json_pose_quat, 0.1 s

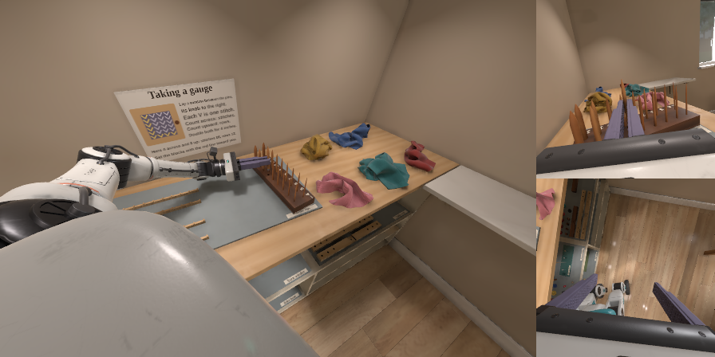R 274 -280 331, 15 3 -99, -29 -95 -8, 128. L 565 460 124, 84 -55 0, -55 -84 0, 8. Base. Head 42 41. Camera 132 57 546, 56 51 -66, 67 -74 0
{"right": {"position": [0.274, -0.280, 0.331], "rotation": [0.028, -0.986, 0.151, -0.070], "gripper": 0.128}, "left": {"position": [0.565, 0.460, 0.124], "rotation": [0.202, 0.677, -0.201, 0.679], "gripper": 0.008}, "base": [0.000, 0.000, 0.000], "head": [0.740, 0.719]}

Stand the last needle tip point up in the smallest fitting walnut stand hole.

{"right": {"position": [0.275, -0.280, 0.331]}, "left": {"position": [0.565, 0.460, 0.123], "rotation": [0.202, 0.678, -0.201, 0.678], "gripper": 0.000}, "head": [0.738, 0.720]}
